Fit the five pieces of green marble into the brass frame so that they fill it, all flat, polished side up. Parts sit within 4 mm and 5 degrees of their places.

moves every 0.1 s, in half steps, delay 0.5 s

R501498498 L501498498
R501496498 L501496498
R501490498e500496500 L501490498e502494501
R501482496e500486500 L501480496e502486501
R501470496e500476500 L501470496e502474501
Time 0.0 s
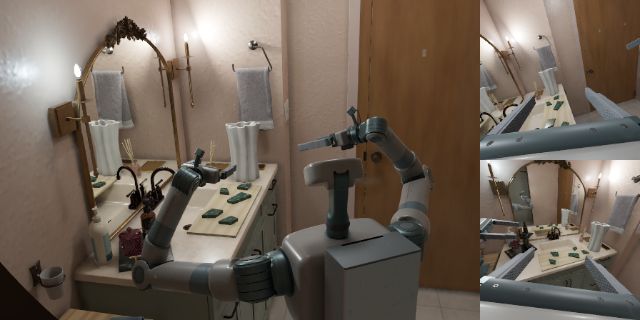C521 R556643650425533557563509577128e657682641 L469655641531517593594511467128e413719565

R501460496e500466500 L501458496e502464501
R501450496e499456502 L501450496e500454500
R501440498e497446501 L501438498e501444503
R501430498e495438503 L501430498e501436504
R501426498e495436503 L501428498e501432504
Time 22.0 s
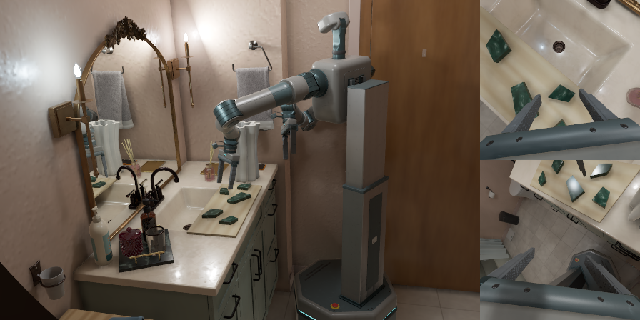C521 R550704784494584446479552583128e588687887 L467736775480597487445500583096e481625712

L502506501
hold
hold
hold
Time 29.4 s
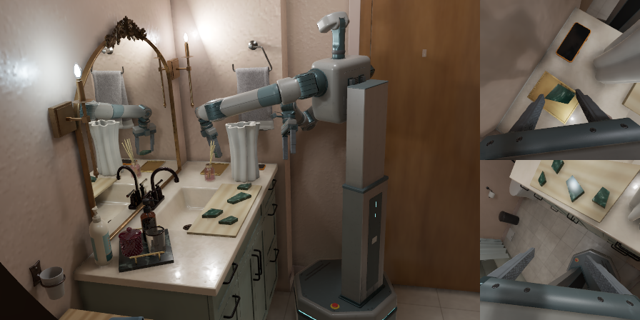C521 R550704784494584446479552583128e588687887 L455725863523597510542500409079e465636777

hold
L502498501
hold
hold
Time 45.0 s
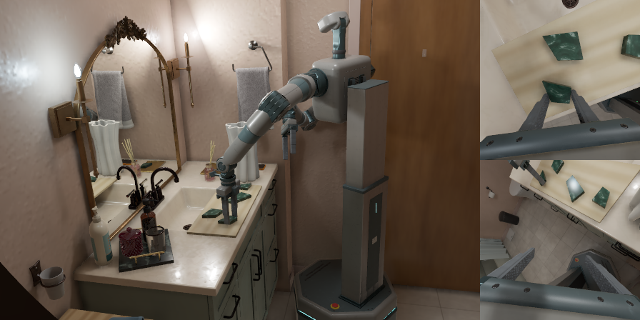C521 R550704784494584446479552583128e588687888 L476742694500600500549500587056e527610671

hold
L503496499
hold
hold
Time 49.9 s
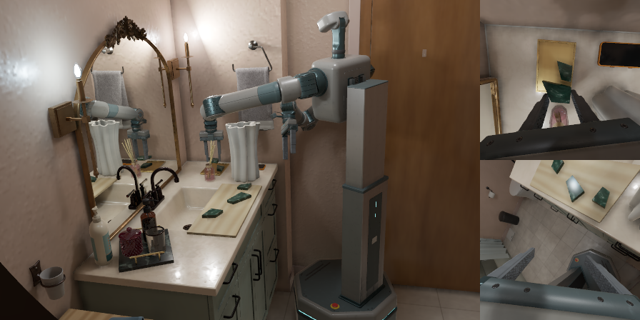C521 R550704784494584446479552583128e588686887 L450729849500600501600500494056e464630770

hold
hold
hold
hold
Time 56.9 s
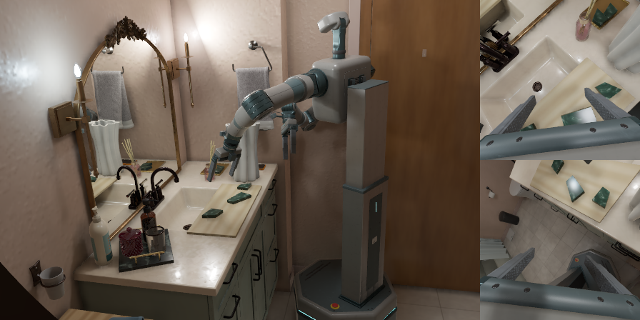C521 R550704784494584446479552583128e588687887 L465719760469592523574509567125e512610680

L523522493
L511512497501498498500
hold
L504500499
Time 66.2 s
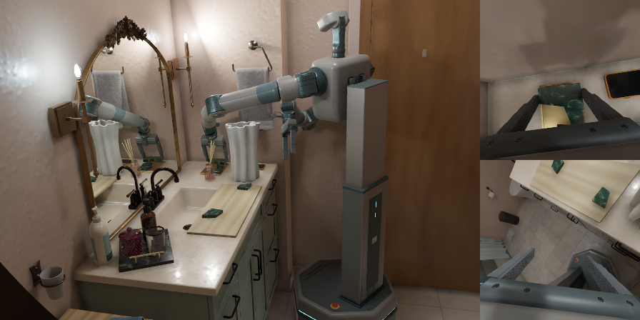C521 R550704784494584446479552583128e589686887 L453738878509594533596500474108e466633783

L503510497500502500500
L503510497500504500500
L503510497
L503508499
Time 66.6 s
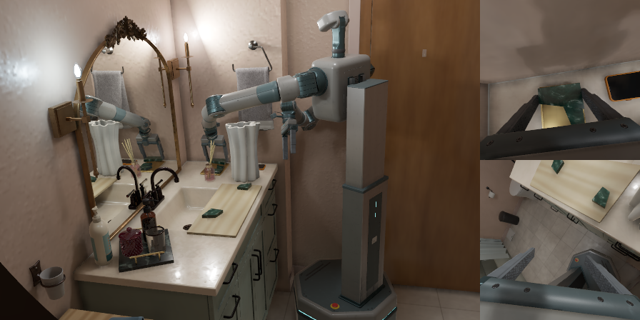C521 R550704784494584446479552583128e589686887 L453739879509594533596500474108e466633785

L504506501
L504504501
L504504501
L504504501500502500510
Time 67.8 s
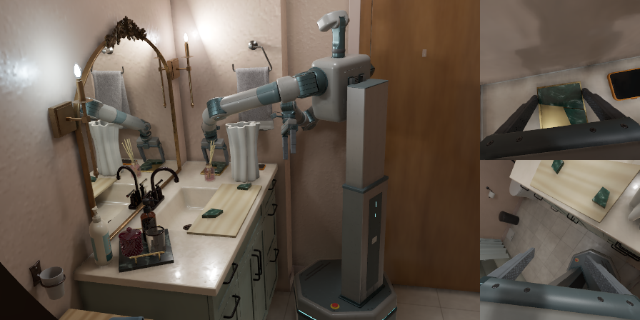C521 R550704784494584446479552583128e589686887 L453743879510594533596500471114e467637786

L504484499
L503474499
L503466499
L503454499
L503438499
L501412496501502503500
L499388491501504503500
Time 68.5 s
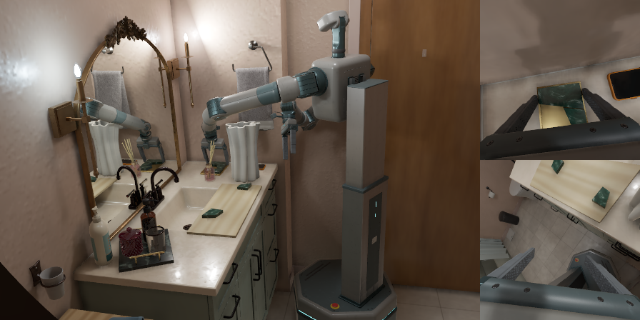C521 R550704784494584446479552583128e589686887 L453742879510594533596500471114e467636785

L495368484503506505500e485428461
L493358477504510506500e487424449
L488354467505514510500
L485354457506520513500
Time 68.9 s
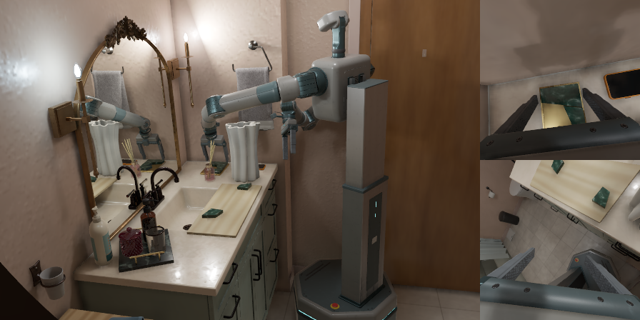C521 R550704784494584446479552583128e589686887 L453737879510594533596500471114e466633784

L481358448509524518500
L478364438509526524500
L477372427511528531500
L476380419510528535500
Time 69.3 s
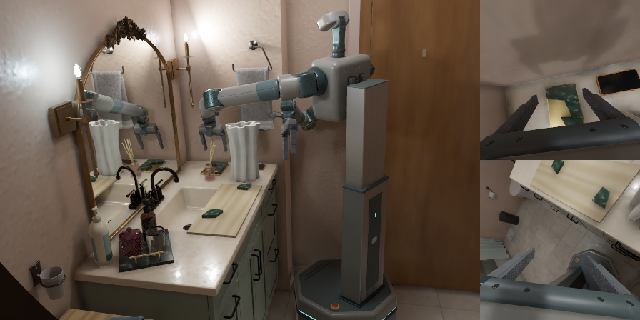C521 R550704784494584446479552583128e589686887 L452718877509594534595503469114e463622777

L476394406508530539500
L477406396505528542497e528472381
L478424381498528544500e535482373
L482440370495524542496e542492371
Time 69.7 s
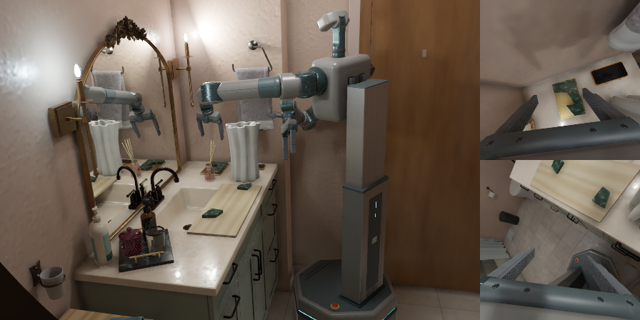C521 R550704784494584446479552583128e589686887 L448696870504593537590513458114e463612764

L487464359489520541500
L494486351486514537495
L505510350481508532500
L512528353479504525495
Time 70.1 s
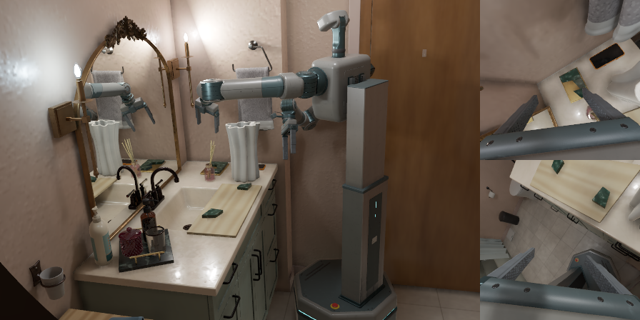C521 R550704784494584446479552583128e589687887 L443677854490590543576535445111e467605739

L525550359478498516500
L535566366479494508492
L549578377482490498500
L560588387484486491493e547526440
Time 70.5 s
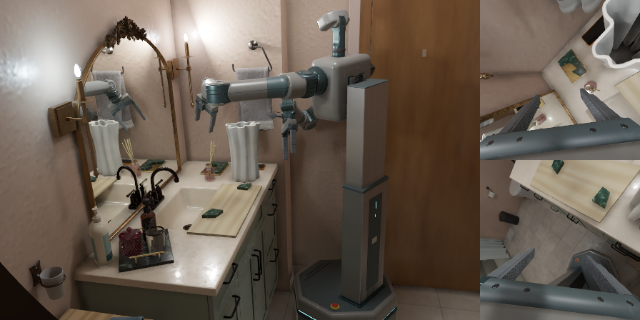C521 R550704784494584446479552583128e589686887 L441672835477588541562546436102e473605724

L574594402487484483500e539522452
L586600412487482477493e533518464
L594602425488480471500e525512476
L601604436492480468497e514510483
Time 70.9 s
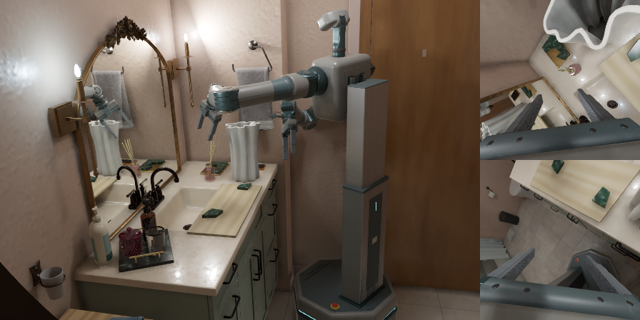C521 R550704784494584446479552583128e589686887 L443678812467589532556546431089e482610708

L608604447492478466500
L610604454493478464500
L609602462495478465500
L605600467494478467500
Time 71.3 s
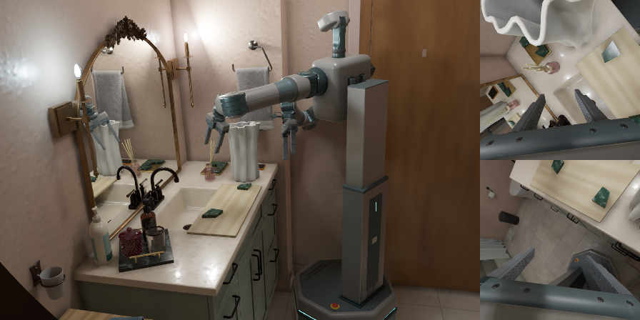C521 R550704784494584446479552583128e589686887 L455695794472594521566534433075e490614698

L595594474495480471500
L580588482495484475500
L561574488497488482500
L542560493497492489500
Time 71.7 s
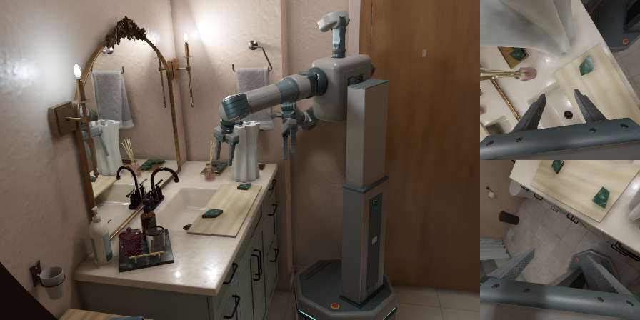C521 R550704784494584446479552583128e589686887 L471712786488598515578519440072e490615698

L525542495
L513528498
L507514498
hold
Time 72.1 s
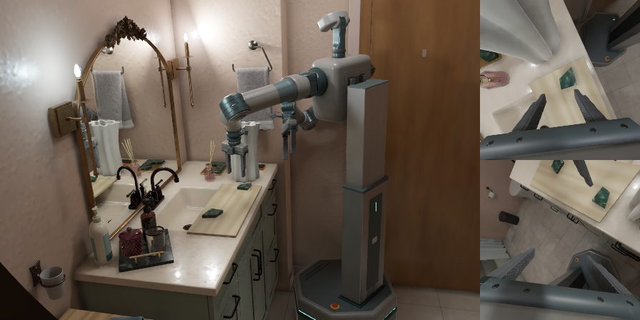C521 R550704784494584446479552583128e589686887 L484725782500599512585506448072e488616701

hold
hold
hold
hold
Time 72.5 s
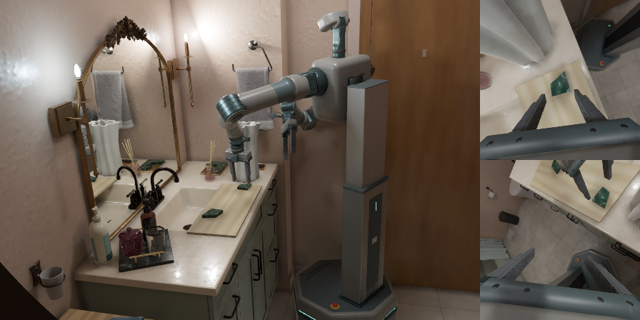C521 R550704784494584446479552583128e589686887 L489734781505599511587501451072e485618705

L501498503
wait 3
L504510501501500498500
L504522499
L504532499
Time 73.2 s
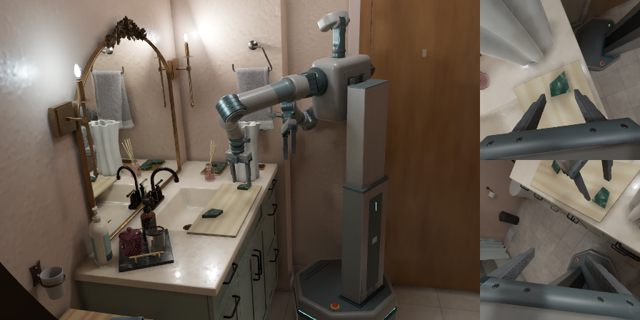C521 R550704784494584446479552583128e589686887 L489735781505599511587501451072e484618705

L504534499
L504528499
L503522499
L502512501
hold
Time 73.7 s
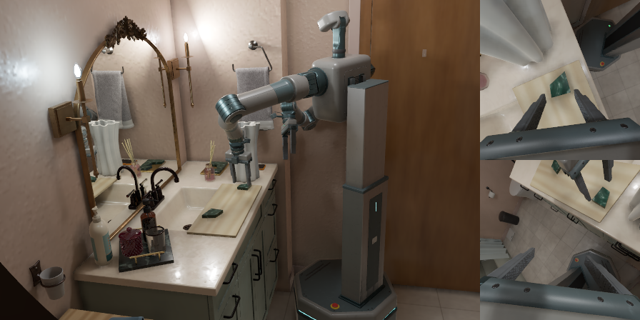C521 R550704784494584446479552583128e589686887 L489737781506599511587500451072e483619707

L504502499
hold
hold
L502498501500500500460
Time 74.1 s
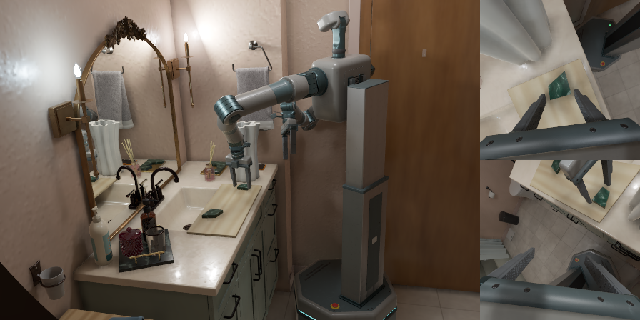C521 R550704784494584446479552583128e589686887 L489741781506599511587500451072e482620709

L502498501500500500460
L502498501500500500460
L502498501500500500490
L502496501500500500490
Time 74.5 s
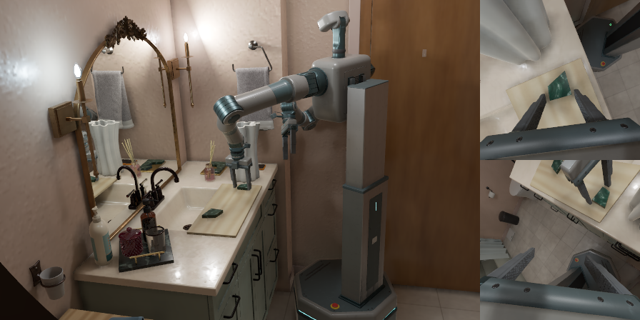C521 R550704784494584446479552583128e589686887 L489742781506599511587500451072e482620709

L502492501500500500490
L504486501
L504478499
L504470499
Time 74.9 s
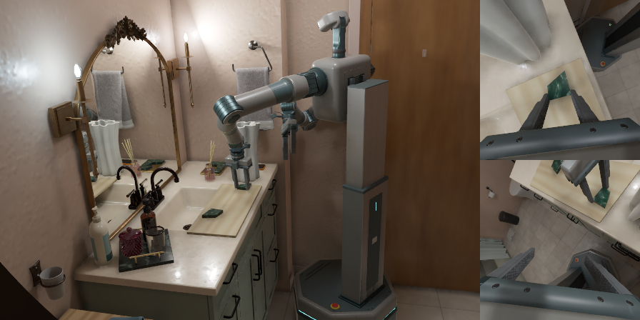C521 R550704784494584446479552583128e589686887 L489742781506599511587500451055e482620709

L504468499
L502470501
L502478501
hold
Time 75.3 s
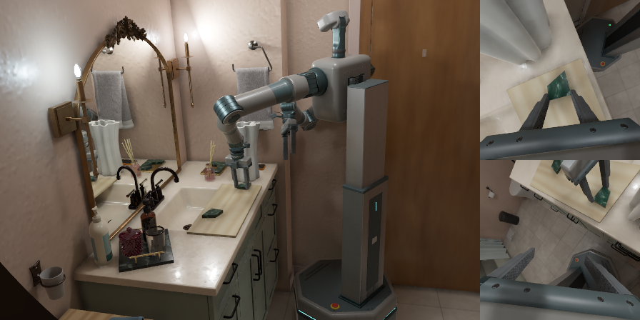C521 R550704784494584446479552583128e589686887 L489741781507599511587500451055e482620709

hold
hold
hold
L500484500500502500500
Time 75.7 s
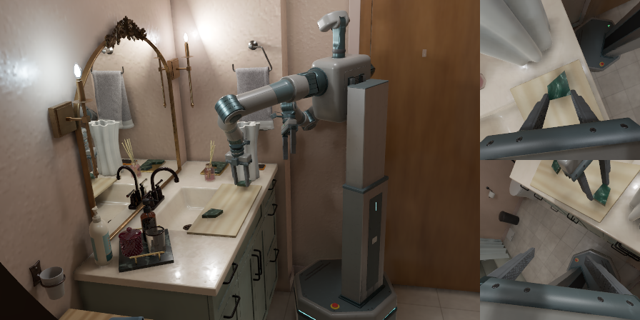C521 R550704784494584446479552583128e589686887 L489737781507599511587500451055e484618706

L492470499500506500500
L475450500500514500500
L456436500500524500500
L434420504500534500500
L416412506500544500500
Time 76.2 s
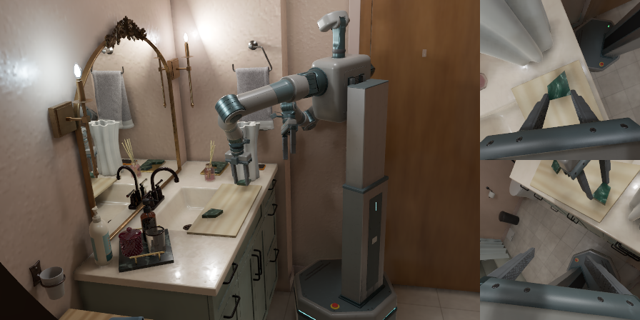C521 R550704784494584446479552583128e589686887 L489736781507599511587499451055e484618706

L402406510499548502500
L395406512499550502500
L391408517501548503500
L389410523500548500500
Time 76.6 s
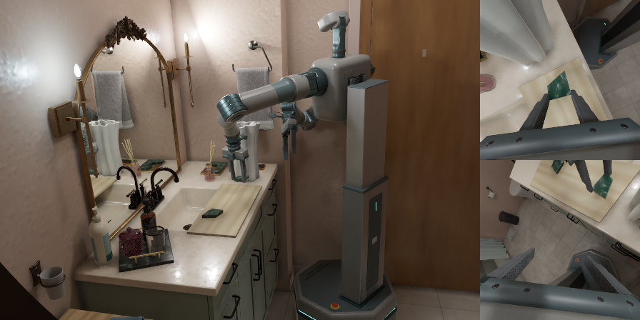C521 R550704784494584446479552583128e589686887 L483727781508599510581499442055e486616703

L387414530500546500500
L388416539500546500500e452484564
L390420548499544502500e447482577
L393424557501544503500e446478588
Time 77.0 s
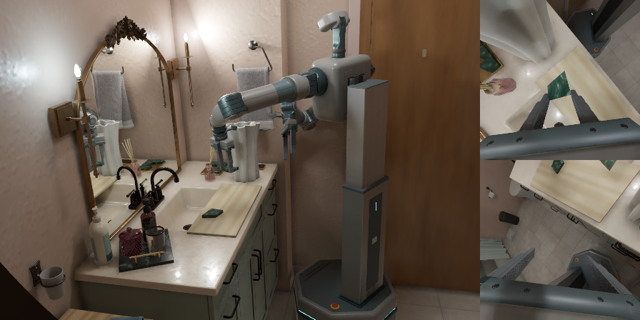C521 R550704784494584446479552583128e589686887 L469715783510599508566499425055e486615703

L397430569501544503500e445476604
L404436582501544503500
L412444595499544502500
L422454609499544502500
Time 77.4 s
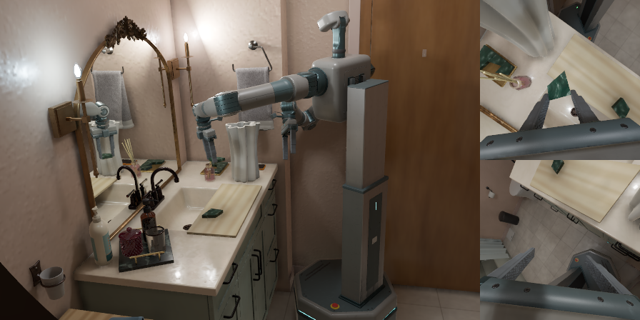C521 R550704784494584446479552583128e589686887 L451702787512599505546499411055e481613709

L437468622499544502500
L453484632501546503500
L472504636501544503500
L491522638501544503500e478508651
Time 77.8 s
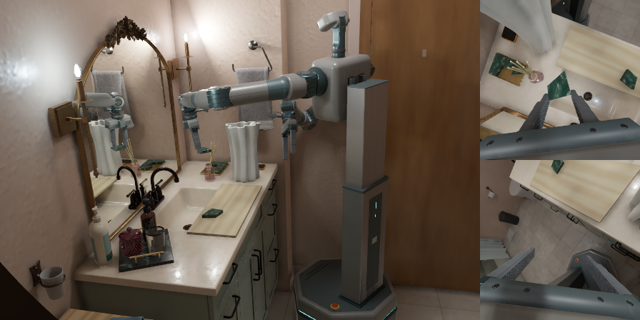C521 R550704784494584446479552583128e589686887 L434692798513599503523500403055e473610724

L506540635501540503500
L520556626501538503500
L530574615499534502500
L536588602502530501500
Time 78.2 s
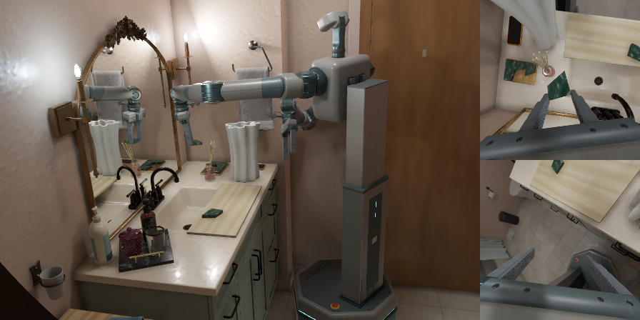C521 R550704784494584446479552583128e589686887 L423688817513599500499500400055e465608746

L538604588500526500500
L539616574502520501500
L535624560502516501500
L529628545501512503500
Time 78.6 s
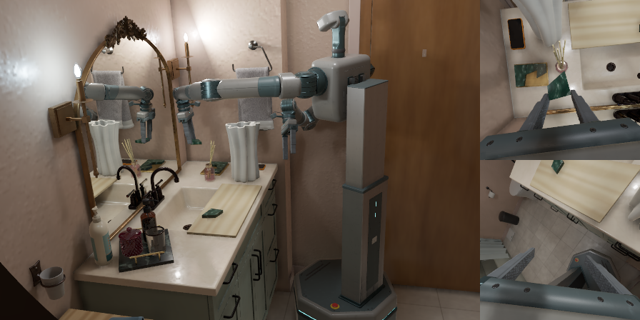C521 R550704784494584446479552583128e589686887 L424694838512599497477500403055e463609767

L524622531
L517610520499506502500
L511588512
L507568504
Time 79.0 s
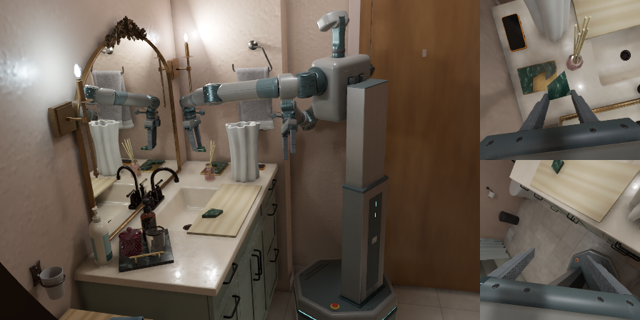C521 R550704784494584446479552583128e589686887 L429711852512599496464500407055e464618783

L506544502
L504526499
hold
hold
